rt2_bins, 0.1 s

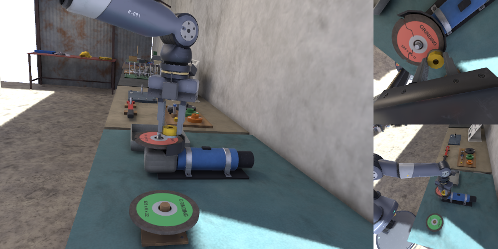R 549 311 137, 1 0 -100, 97 -22 1, 35. Camera 532 -298 320, 9 96 -27, 99 -6 10

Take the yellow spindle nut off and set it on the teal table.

0 134 118 127 128 128 113 255
